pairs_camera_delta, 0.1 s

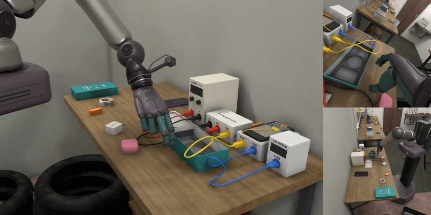R 1 75 808, 15 91 39, 36 32 -88, 70, tips 15 4 124, 23 89 125, 7 89 125, -10 40 66, -21 39 60. Base. Camera 408, 0 -94 -35

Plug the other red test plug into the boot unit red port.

position x=-15 y=-49 z=-24 rotation rx=+0.0 ry=+0.0 rz=+0.1 grip=+1 thumb thumb_x=+0 thumb_y=+0 thumb_z=+0 index index_x=+0 index_y=+0 index_z=+0 middle middle_x=+0 middle_y=+0 middle_z=+0 ring ring_x=+0 ring_y=+0 ring_z=+0 little little_x=+0 little_y=+0 little_z=+0 | base forward=+0 left=+0 turn_left=+0.0
